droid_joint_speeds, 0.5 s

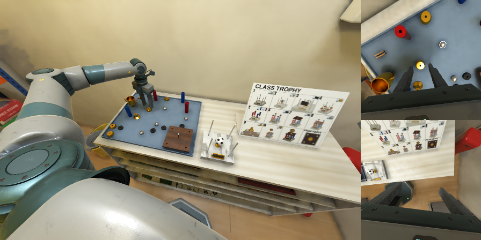R joints 118 59 -93 105 -70 106 -131, 527 -371 355, 0 0 -100, 0 -100 0, 128. L joints 77 70 -84 95 -95 84 -158, 562 516 55, -1 0 -100, -5 -100 0, 52. Torso joints 679. Head 28 49. Camera 124 37 601, 58 31 -75, 47 -88 0

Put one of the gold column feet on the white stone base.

[0.00, 0.00, 0.00, 0.00, 0.00, 0.00, 0.00, 0.00, -0.01, 0.00, 0.00, 0.00, -0.01, -0.01, 0.00, 0.60, 0.000, 0.00, 0.00]
